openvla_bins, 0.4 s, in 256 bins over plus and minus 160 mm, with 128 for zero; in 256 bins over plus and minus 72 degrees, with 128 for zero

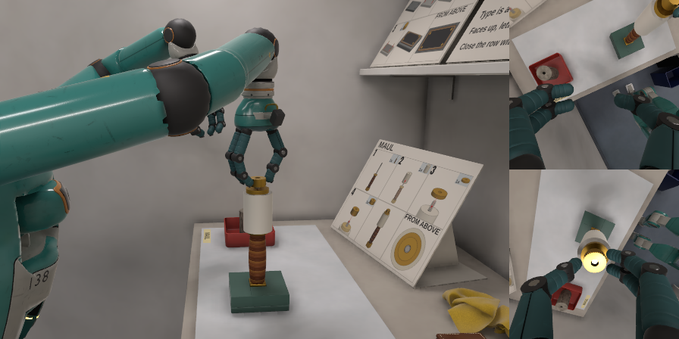R 6 12 871, 0 98 20, -86 10 -50, 33, tips 0 -26 146, 12 25 147, -12 25 146. L -104 -78 1051, 27 96 7, -38 17 -91, 50, tips 0 34 131, 12 -33 132, -12 -33 132. Base. Camera 1247, 0 -98 -20

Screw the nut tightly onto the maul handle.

128 128 128 128 83 119 43 128 134 128 128 124 128 128 124 128 128 128 128 128 128 128 101 128 128 128 128 128 128 128 128 128 128 128 128
